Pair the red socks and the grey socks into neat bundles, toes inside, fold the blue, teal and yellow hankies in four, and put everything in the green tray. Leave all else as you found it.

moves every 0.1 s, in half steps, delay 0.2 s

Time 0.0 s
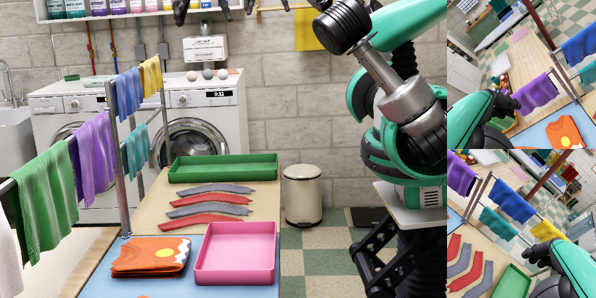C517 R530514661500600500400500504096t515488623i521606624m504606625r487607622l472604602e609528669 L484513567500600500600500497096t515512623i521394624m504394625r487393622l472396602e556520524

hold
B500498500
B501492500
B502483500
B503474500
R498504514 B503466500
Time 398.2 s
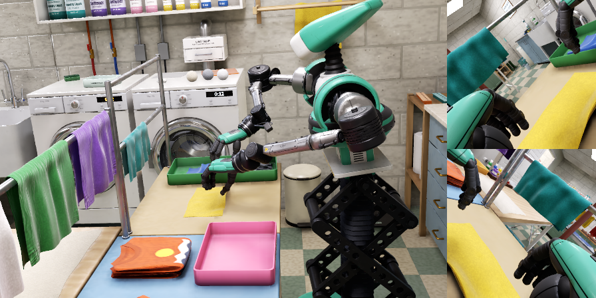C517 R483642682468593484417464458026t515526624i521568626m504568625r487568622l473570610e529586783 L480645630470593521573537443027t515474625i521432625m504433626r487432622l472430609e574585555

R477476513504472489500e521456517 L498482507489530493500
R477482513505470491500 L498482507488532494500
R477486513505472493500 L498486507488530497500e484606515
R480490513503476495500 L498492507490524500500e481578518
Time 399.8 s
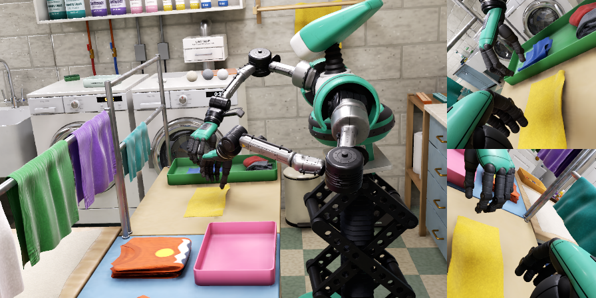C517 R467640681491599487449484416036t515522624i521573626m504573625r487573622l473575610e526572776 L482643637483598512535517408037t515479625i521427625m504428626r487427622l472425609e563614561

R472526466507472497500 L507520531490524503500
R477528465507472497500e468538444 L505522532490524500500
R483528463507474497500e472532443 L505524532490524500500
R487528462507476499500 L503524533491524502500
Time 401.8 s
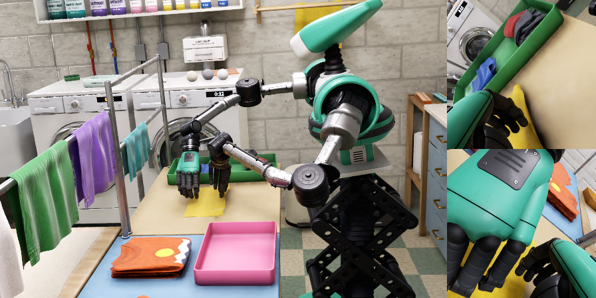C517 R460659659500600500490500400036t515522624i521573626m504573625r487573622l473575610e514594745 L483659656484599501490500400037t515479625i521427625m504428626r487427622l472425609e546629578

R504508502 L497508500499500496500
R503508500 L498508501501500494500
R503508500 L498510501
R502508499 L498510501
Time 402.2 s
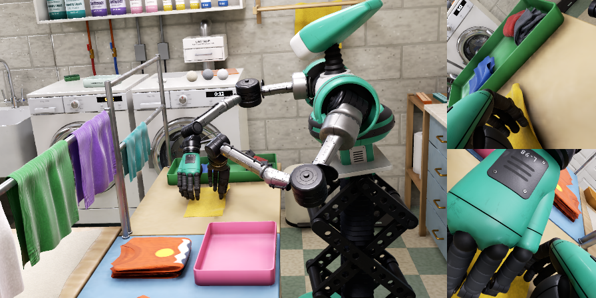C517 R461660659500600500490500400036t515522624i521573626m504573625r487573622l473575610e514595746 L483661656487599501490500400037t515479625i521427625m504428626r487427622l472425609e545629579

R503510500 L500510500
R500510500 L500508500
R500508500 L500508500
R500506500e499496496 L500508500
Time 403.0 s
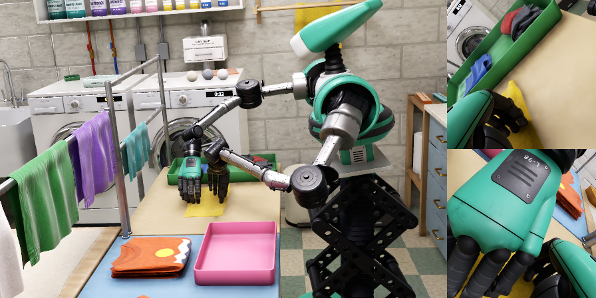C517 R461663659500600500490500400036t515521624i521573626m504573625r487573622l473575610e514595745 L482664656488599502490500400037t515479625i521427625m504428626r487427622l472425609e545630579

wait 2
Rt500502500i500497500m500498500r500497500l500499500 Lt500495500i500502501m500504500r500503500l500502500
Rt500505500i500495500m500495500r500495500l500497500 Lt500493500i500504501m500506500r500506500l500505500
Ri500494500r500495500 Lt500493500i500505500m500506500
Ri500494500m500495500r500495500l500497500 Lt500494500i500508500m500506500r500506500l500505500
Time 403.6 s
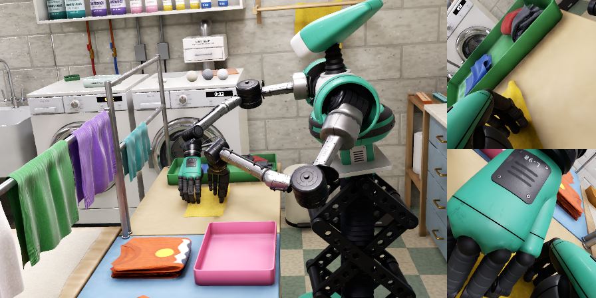C517 R461663659500600500490500400033t515522624i521570626m504570625r487570622l473574610e514595745 L482664656488599502490501400031t515476625i521429626m504431626r487430622l472427609e545630579

Rt500504500i500494500m500496500r500495500l500496500 Lt500495500m500506500r500506500l500505500
Rt500504500i500494500m500496500r500495500l500495500 Lt500495500i500507500m500506500r500506500l500506500
Rt500505500i500493499m500495500r500495500l500495500 Lt500495499i500508499m500506499r500506500l501506500
Rt500505500i500492499m500495500r500495500l500494500 Lt500495499i500508499m500506499r500506500l501506500
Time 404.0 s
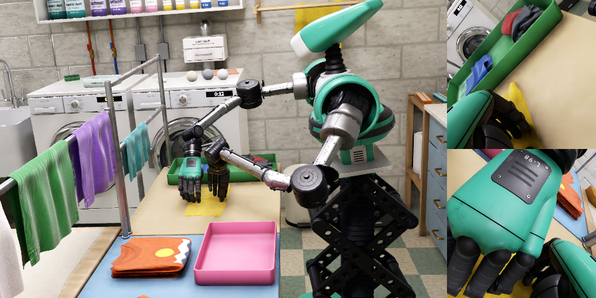C517 R461663659500600500490500400024t515525625i521565626m504564625r487563622l472568610e514595745 L482664656488599502490501400015t515468625i520436626m504440626r487438622l472435609e545630579

Rt500506500i500492499m500495500r500495500l500494499 Lt500495500i501508499m500506500r500506500l500506500
R500506500t500506500i500495500m500495500r500495500l500494499 Li501505499m500505500r500506500l500506500
Rt500506500i500495500m500495500r500495500l500494500 Lt500496500i500501499m500505500r500506500l500506500
Rt500507499i500495500m500495500r500495500 Lt500494500m500506500r500506500l500506500
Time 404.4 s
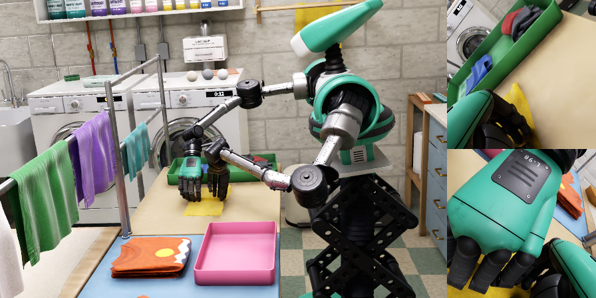C517 R461663659500600500490500400013t515529625i521557625m504558625r487557622l472561609e514595745 L482664656488599502490501400007t515465625i521441626m504446626r487445622l472442610e545630579

Rt500508499i500494500m500495500r500495500l500495500 L500506497t500494500m500506500r500506499l500506500
Rt500508499i500494499m500495500r500494500l500494500 Lt500493499m501506499l500505500
Rt500503500i500494499m500495500r500494500l500494500 Lt500492499
Rm500495500l501494500 Lt501489496i500503499m501505497r501500500l500501499
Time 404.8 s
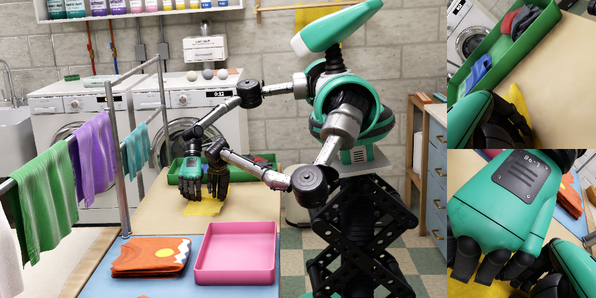C517 R461663659500600500490500400002t515535625i521551626m504552625r487551622l472554609e514595745 L482664656487599501490500400002t514462625i521441625m504449627r487452621l472449610e545630579

Rt501507498m500499499 Lt502481493i500508498m500507496
Rt502517495i499493497m500497498 Lt503477490i500511496m500509495
Rt503525491i498489495m501495497 Lt502483492r499500500
Rt503526490i498488495m501493497 Li499508497r499500500
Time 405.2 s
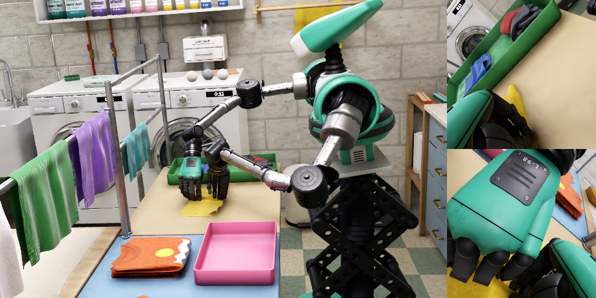C517 R461663659500600500490500400000t515535625i521548625m504550625r487547622l473549609e514595745 L482664656487599501490500400000t515452623i521444624m503453625r488452621l472451609e545630579

hold
Lm502504498
Li499509497
hold
hold
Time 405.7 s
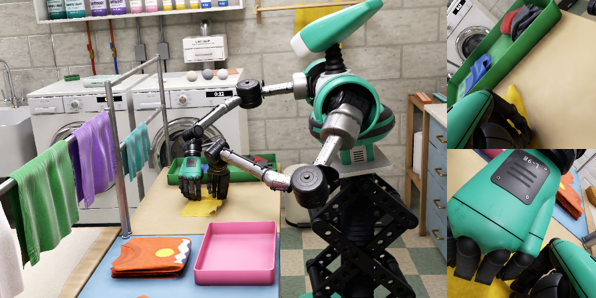C517 R461663659500600500490500400000t514535625i520549625m504550626r487547622l473549609e514595745 L483664656488599502490500400000t516451622i521444625m504454625r487453621l472450609e545630579

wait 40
R500504500 L498502501
R500502500 L498498501
R498496501 L500494500
R498492501 L500488500
R500484500 L500482500
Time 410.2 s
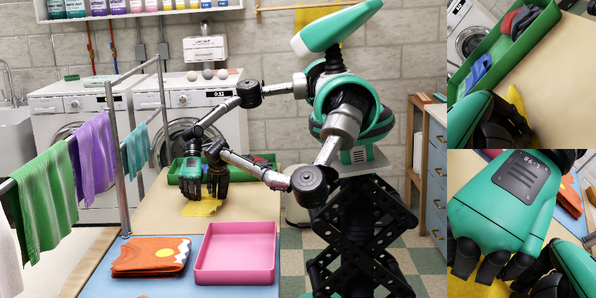C517 R461663659500600500490500400000t514535625i520549625m504550626r487547622l473549609e514595745 L482664656488599501490500400000t516451622i521443625m505454625r487453621l472450609e545630579

R502478499 L500478500
R503474500 L502474499
R501476502 L502474499
R498484501 L500484500t501489495i499508497m500501498r500497500l501497500
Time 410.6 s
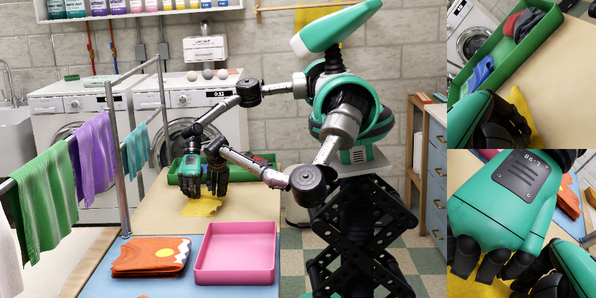C517 R461660659500600500490500400000t514535625i520548625m504551626r487547622l473549609e514593746 L482660656488599501490500400000t516451622i521443625m505454625r487453621l472450609e544629579

Lt500498499i500503499m499498500
R500498500 Lt499503500i500499500m499497500
hold
hold
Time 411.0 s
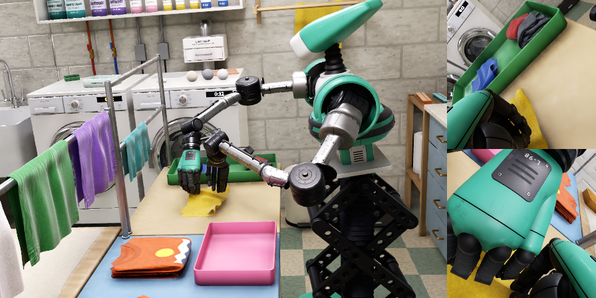C517 R461657659500600500490500400000t514535625i520548625m504551626r487547622l473549609e514592746 L482658656488599501490500400000t516451622i521442625m504452624r487450621l473448609e544628579

Lt499502501i500501500
hold
L500498500
L497498497502502496500t499508502i500498500m500493502r500495501l498495501
R502502499 L492498493504504492500t499521503i500489501m499484503r500484501l498485502
L492500493t499531502i500481500m500476502r500474501l500479501
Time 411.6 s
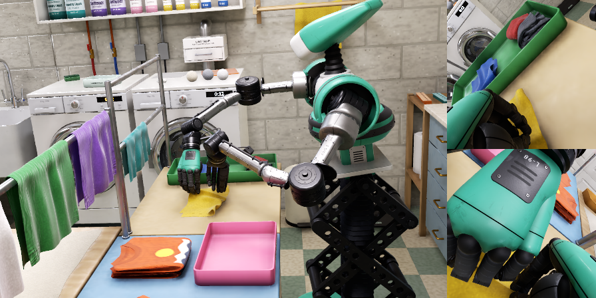C517 R461657659500600500490500400000t514535625i520548625m504551626r487547622l473549609e514592746 L482658656488599501490500401000t516452622i522441626m504452624r487449621l473447609e543628579

R500504500 L496502495t499525500i500483499m501479499r501481499l501478499
Lm501485498r501490499
R500502500 L500502500t500505499m500493499r500495499
R500502500 L500502500t501501500i499500500m500497500
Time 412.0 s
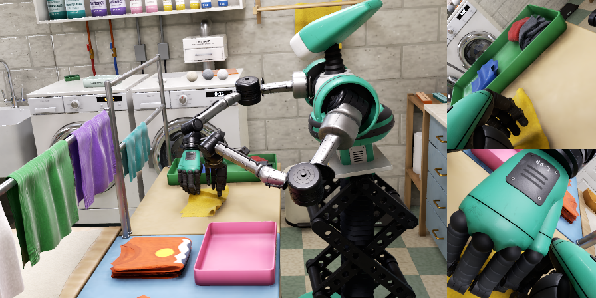C517 R461658659500600500490500400000t514535625i520548625m504551626r487547622l473549609e514593746 L481658655491600503488502401044t514483624i522423625m504426626r488425622l472423610e543628580

R500504500 L500504500
R500504500 L500506500r500499500
L500508500
R501502502 L501508502
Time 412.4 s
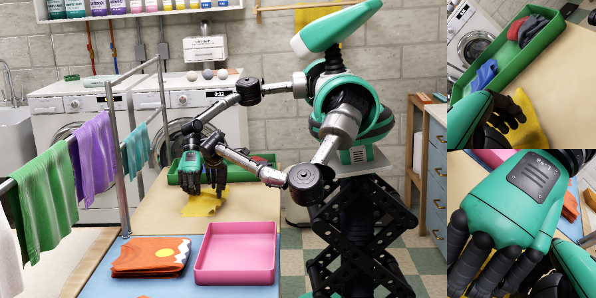C517 R461658659500600500490500400000t514535625i520548625m504551626r487547622l473549609e514593746 L481659655491600503488502401049t515485624i521421625m504421625r487421621l472419609e543629580

R501502502 L501508502
R500504500 L500510500
L500510500
R500502500 L500510500
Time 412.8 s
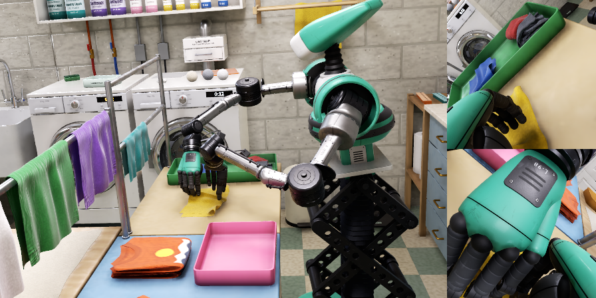C517 R461659659500600500490500400000t514535625i520548625m504551626r487547622l473549609e514593746 L481660655491600503488502401049t515485624i521422625m504421625r488421621l472419609e543629580

R500502500 L500510500
R501504502 L502512499
L503512500
R500504500 L501510502
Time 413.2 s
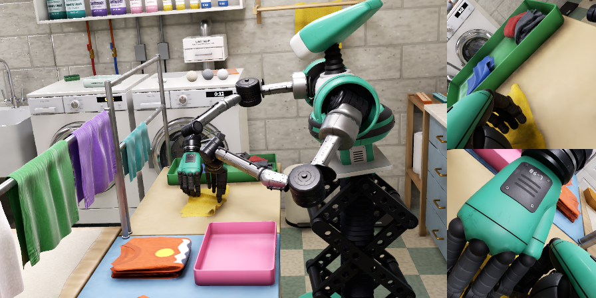C517 R461659659500600500490500400000t514535625i520548625m504551626r487547622l473549609e514594746 L481663655491600503488502401049t515485624i521422625m504421625r488421621l472419609e544630580

L500508500
R502504499 L500506500
hold
L500508500502500499500
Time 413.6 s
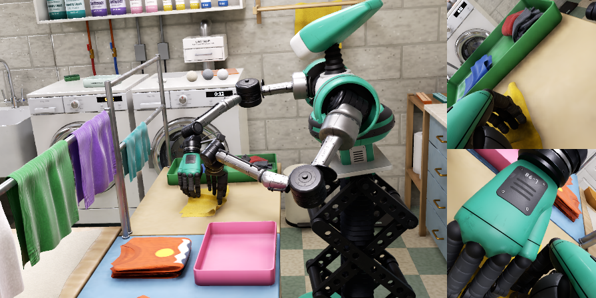C517 R461660659500600500490500400000t514535625i520548625m504551626r487547622l473549609e514594746 L481664655491600503488502401049t515485624i521422625m504421625r488421621l472419609e544630580

hold
hold
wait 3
Lt500500501
hold
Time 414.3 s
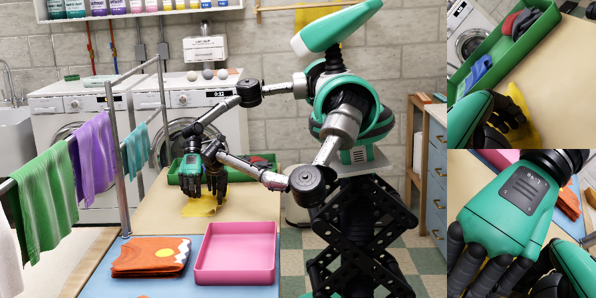C517 R461660659500600500490500400000t514535625i520548625m504551626r487547622l473549609e514594746 L481664655491600503489502401049t515485625i521422625m504421625r488421621l472419609e544630580

hold
L500508500
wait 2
Lt500495500i500505500m500505500r500505500l500506500
hold
Lt500494499i500504500m500505500r500505500l500506500
Li500504500m500505500r500505500l500506500
Li500504500m500505500r500505500l500506500
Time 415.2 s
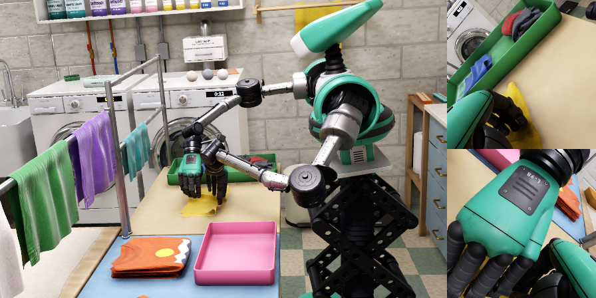C517 R461660659500600500490500400000t514535625i520548625m504551626r487547622l473549609e514594746 L481664655491600503489502401043t515484625i521426625m504426625r488426621l472425609e544630580

Lt500495500i500504500m500505500r500505500l501505500
Lt500495500i500504500m500505500r500505500l501505500
Li500504500m500505500r500505500l500505500
Lt500494500i500504500m500505500r500505500l500505500
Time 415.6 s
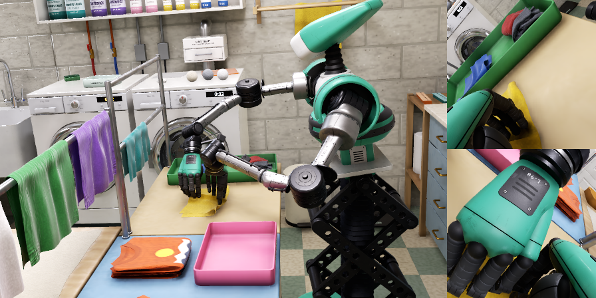C517 R461660659500600500490500400000t514535625i520548625m504551626r487547622l473549609e514594746 L481664655491600503489502401036t515483624i521431625m504433625r488432621l473432609e544630580

Lt500493500i500504500m500505500r500505500l500505500
Li500504500m500505500r500505500l500505500
Lt501492500i500504500m500505500r500505500l500505500
Lt501491500i500504500m500505500r500505500l500505500
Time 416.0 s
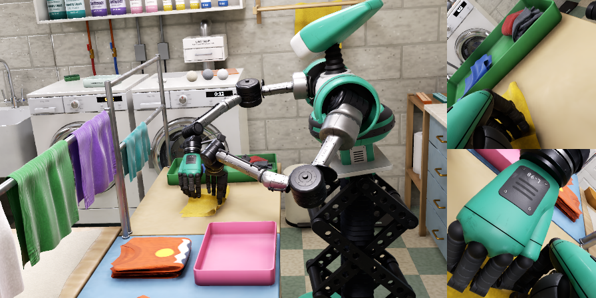C517 R461660659500600500490500400000t514535625i520548625m504551626r487547622l473549609e514594746 L481664655491600503489502401029t514482625i521436625m504439625r488439622l472439609e544630580

Lt501490499i500504500m500505500r500505500l500505500
Lt501489499i500505500m500505500r500505500l500505500
Lt501490499i500505500m500505500r500505500l500505500
Lt501491500i500505500m500505500r500505500l500505500
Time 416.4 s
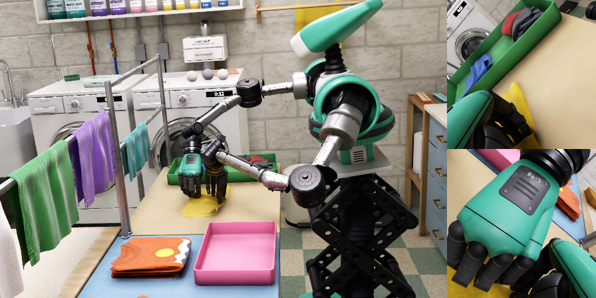C517 R461660659500600500490500400000t514535625i520548625m504551626r487547622l473549609e514594746 L481664655491600503488502401018t514476625i521441625m504445626r488445622l472446609e544630580

Lt501492500i500505500m500506500r500505500
Lt501491500i500505500m500506500r500505500
R498502501 Lt501489499i500505499
Lt501488499i501506499m500502499
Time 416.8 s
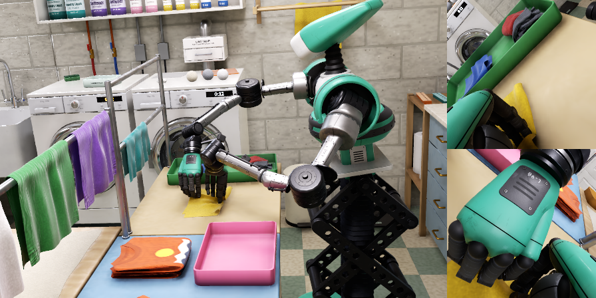C517 R461660659500600500490500400000t514535625i520548625m504551626r487547622l473549609e514594746 L481664655491600503488502401008t514472626i521447626m504452626r487451622l472450609e544630580

Lt501486498
Lt502483496i500504498m500503498
Lt502475492i498509496m501505497
Lt503468488i498513495m501508496
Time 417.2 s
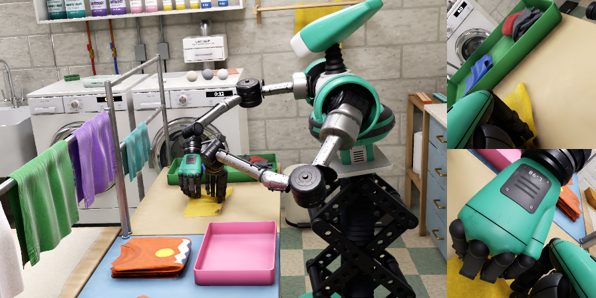C517 R461661659500600500490500400000t514535625i520548625m504551626r487547622l473549609e514595746 L481664655491600503489502401005t514470627i522450626m504452626r487453622l472450609e544630580

hold
L501508502m501508496
hold
hold
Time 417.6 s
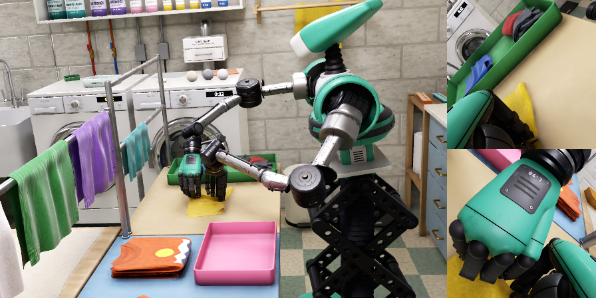C517 R461661659500600500490500400000t514535625i520548625m504551626r487547622l473549609e514595746 L481664655491600503488502401000t516466626i522452625m504451626r487453622l472450609e544630580

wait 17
R500498500 L502506499
L502502499
R500494500 L503496500
R498490501 L503488500500500500500
R498484501 L503480500498500504500
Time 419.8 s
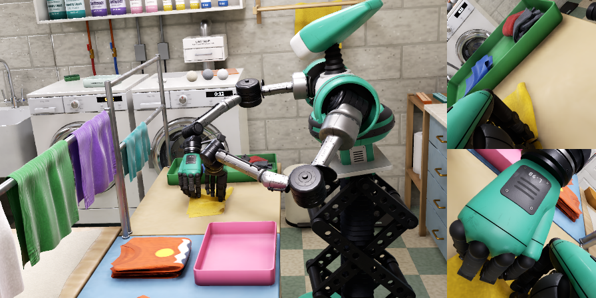C517 R461660659500600500490500400000t514535625i520548625m504551626r487547622l473549609e514594746 L481664655491600503488502401000t516466626i522451625m504451626r487453622l472450609e544630580

R500482500 L501474502496500508500
R502478499 L500472500
R500476500e500482500 L500470500
R500476500e500480500 L502470499
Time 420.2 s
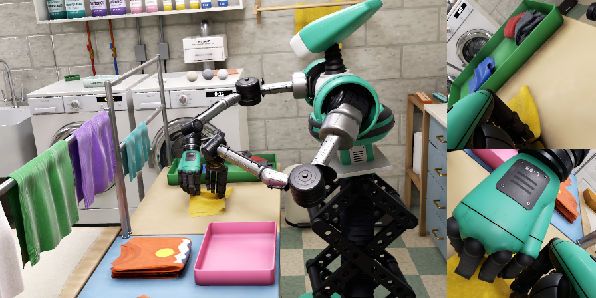C517 R461657659500600500490500400000t514535625i520548625m504551626r487547622l473549609e514593746 L481659655488599502488500401000t516466626i523451625m504451626r487453622l472450609e544629579

R502478499 L502470499
R503484500 L500474500
R500484500 L500478500
hold
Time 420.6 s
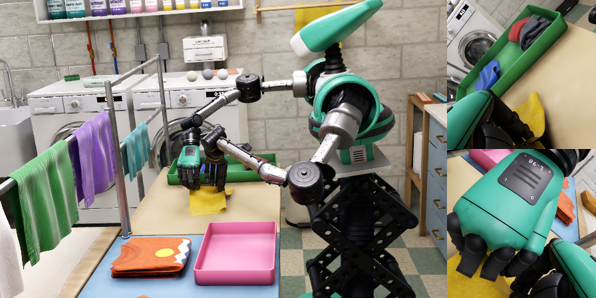C517 R461652659500600500490500400000t514535625i520548625m504551626r487547622l473549609e514589747 L481653655488599502488500401000t516466626i523451625m504451626r487453622l472450609e542627579

R500496500 L500496500
hold
hold
hold
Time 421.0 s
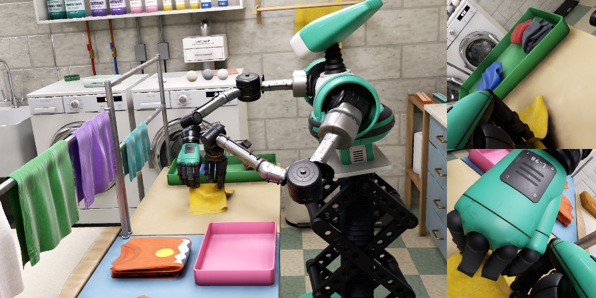C517 R461651659500600500490500400000t514535625i520548625m504551626r487547622l473549609e514589747 L481652655488599502488500401000t516466626i523451625m504451626r487453622l472450609e542627579

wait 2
R500504500 L500504500
R500510500 L500510500498500501500
R500518500 L503516500498500504500
R500524500 L503520500501500507500
R500528500 L503526500502500512500
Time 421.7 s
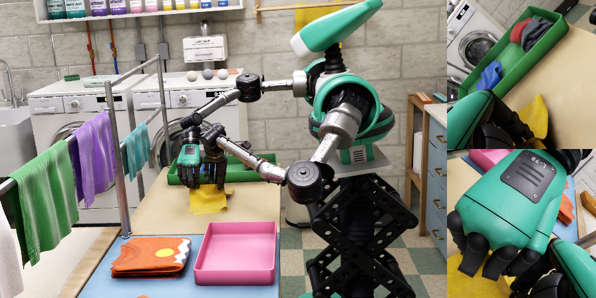C517 R461653659500600500490500400000t514535625i520548625m504551626r487547622l473549609e514590746 L481653655487599501488500401000t516466626i523451625m504451626r487453622l472450609e542627579

R500530500 L503526500503500513500
R501528502 L504524499503500513500
R501526502 L502518499502500512500l500501500
R500522500 L500514500
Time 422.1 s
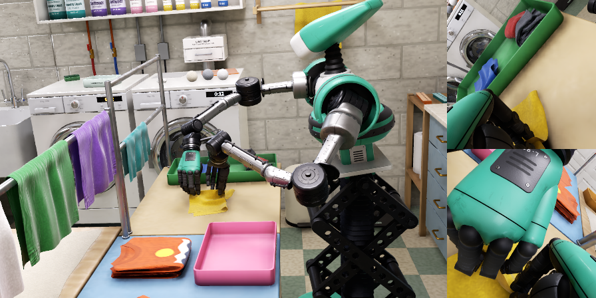C517 R461659659500600500490500400000t514535625i520548625m504551626r487547622l473549609e514594746 L481659655479598502488500401000t516466626i523451625m504451626r487453622l472450609e547628577

R500518500 L500510500
R500512500 L500508500
R500508500
R500506500
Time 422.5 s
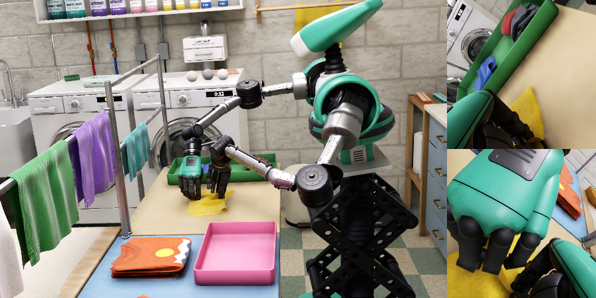C517 R461663659500600500490500400000t514535625i520548625m504550626r487547622l473549609e514596745 L481661655476597503488500401000t516466626i522452625m504451627r487453622l472451609e548629576

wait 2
Rm500494497l500501500
Rt502515495i501498499m500502499r499508501l498507501
Rt501496499i502515502m500517501r499521502l497519502
Rt501482499i501528501m500522500r498530501l499525501
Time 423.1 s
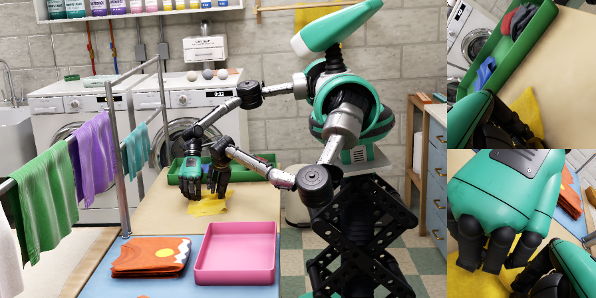C517 R461663659500600500490500400000t514535625i520549625m504550625r487547622l473549609e514596745 L481661655476597503488500401000t516466626i522452625m504451627r487453622l472451609e548629576

Rt501477500i500528499m500525500r501518499l502523499
Rt500484500i500525497m500519499r502509498
Rt500494500i500515497m500514499r502504499
Rt500497500i500505499m500507500l500502499
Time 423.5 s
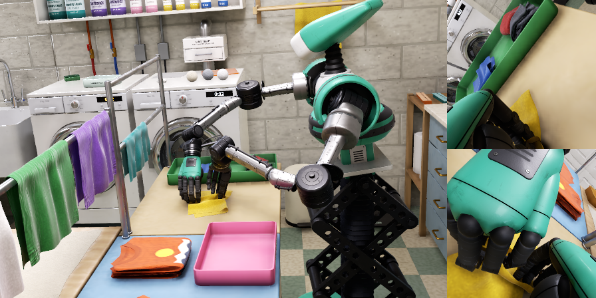C517 R461663659500600500490500400040t515519624i521574625m504574625r486574623l472577610e514596745 L481661655476597503488500401000t516466626i523451625m504451626r487453622l472451609e548629576

Ri500497502m500499501
Rt500503500i500498502m500501501
Rt501511499i500495501m500499500
Rt501519498i500492500m500497500
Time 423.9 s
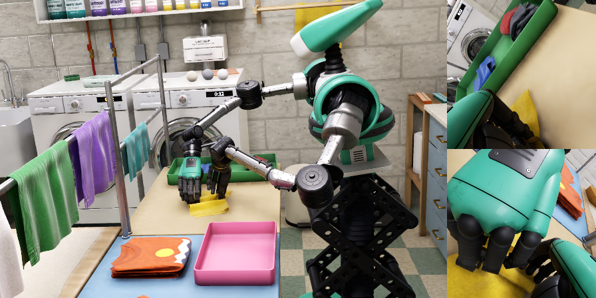C517 R461663659500600500490500400051t515516624i521582625m504582625r488578622l472580609e514596745 L481661655476597503488500401000t516466626i523451625m504451626r487453622l472451609e548629576

Rt501521496i500490499m500495500l500499500
Rt501512497m500495500r500497500l500497500
Rt500503500m500496500r500495500l500494500
Rt499496502i500499500m500497500r500494500l500494500
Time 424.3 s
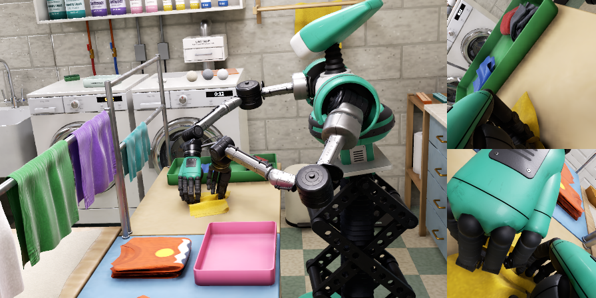C517 R461663659500600500490500400023t516538621i521572624m504578625r488577622l472579609e514596745 L481661655476597503488500401000t516466626i523451625m504451626r487453622l472451609e548629576

Rt499495502
Rt499495502i500501501r500497500l500498500
Rt500496501l500498500
hold
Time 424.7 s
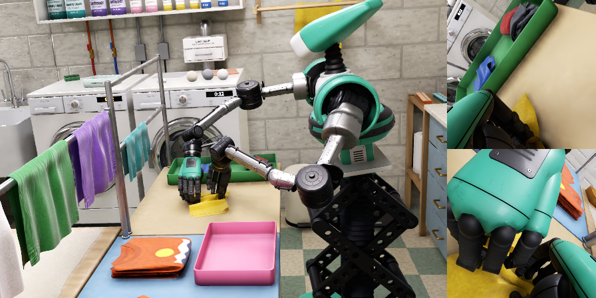C517 R461663659500600500490500400025t516534623i521571624m504576624r488571622l472574609e514596745 L481661655476597503488500401000t516466626i523451625m504451626r487453622l472451609e548629576

Rt500497501r500499500
Ri500501500m500499501
Rt500497501
R500500500
R500498500l500499500
R500494500
R500490500e498488501
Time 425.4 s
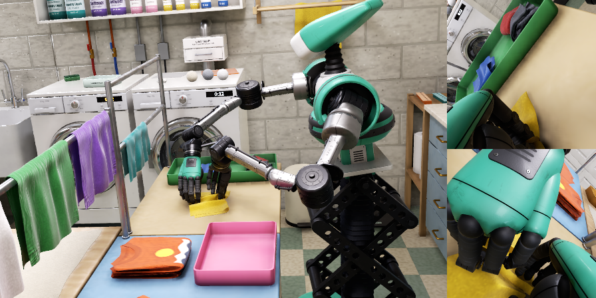C517 R461663659500600500490500400029t515530624i521573625m504575625r488570622l472572609e514596745 L481661655476597503488500401000t516466626i523451625m504451626r487453622l472451609e548629576

R500486500e498484501
R500484500
R500488500t500492500m500498500r500503500l501504500
Rt500487500i500505500m500503500r500509500l501509500
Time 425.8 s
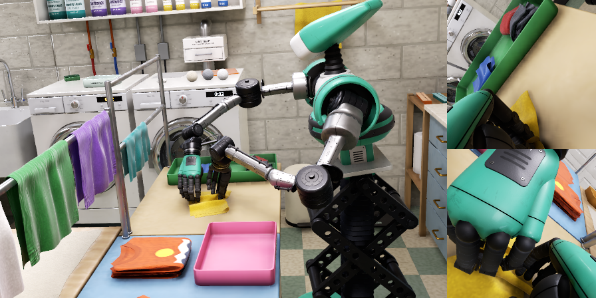C517 R461661659500600500490500400030t515529624i521573625m504575625r488569622l472571609e514594745 L481661655476597503488500401000t516466626i523451625m504451626r487453622l472451609e548629576

hold
Rl500505500
R500498500
R498494501 L500498500
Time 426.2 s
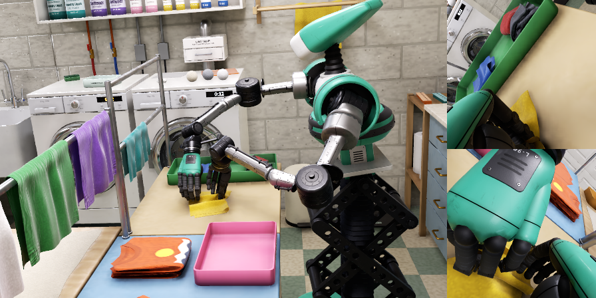C517 R461660659500600500490500400046t515517624i521577625m504578626r488578622l473580609e514594745 L481661655476597503488500401000t516466626i523451625m504451626r487453622l472451609e548629576

R497486503 L500492500
R495478507 L500488500
R493472508 L500484500
R492470512 L497482500
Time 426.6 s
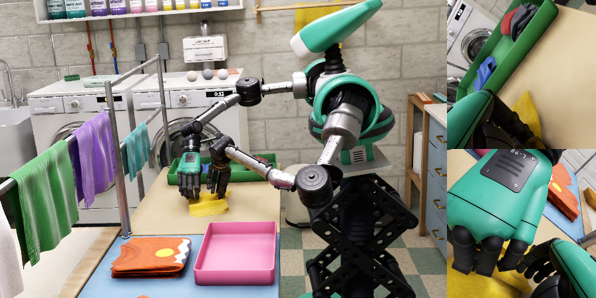C517 R461658660500600500490500400047t515516624i521577625m504578626r488578622l473580609e514593746 L481660655476597503488500401000t516466626i523451625m504451626r487453622l472451609e548629576

R491470518497498500500 L497478500
R490470523494498499500 L497478500
R488472530493496501500 L498478501501500502500
R488472533490494500500 L498476501503500503500
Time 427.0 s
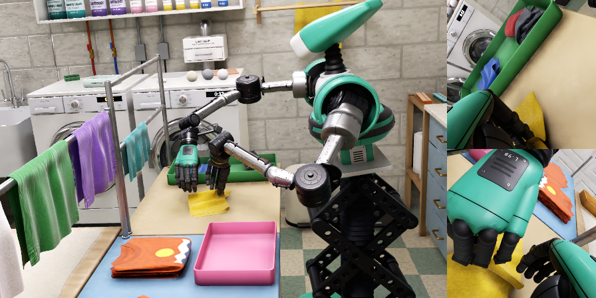C517 R459652663500600498491498400047t515516624i521578625m504578626r488578622l473580609e514591749 L481656655476597503488500401000t516466626i523451625m504451626r487453622l472451609e547628576

R489472534488494502500 L500476500504500505500
R492472535490494500500 L499476498504500505500
R495472532490494500500e506498526 L499478498505500506500
R495474529492494499500e508496522 L497480500505498506500
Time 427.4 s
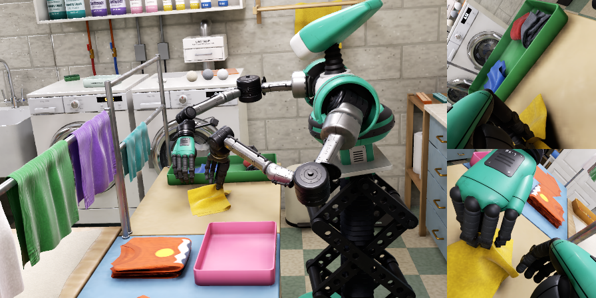C517 R456646670499600491495491401047t515516624i521577625m504578626r488578622l473580609e515592755 L480651655473596505488502401000t516466626i523451625m504451626r487453622l472451609e547627576

R497474525492496499500e506498521 L500482500507500505500
R499478524493496501500e506500521 L500482500507500505500
R501482520493496501500 L500486500505500506500
R500484516 L499490498504500505500
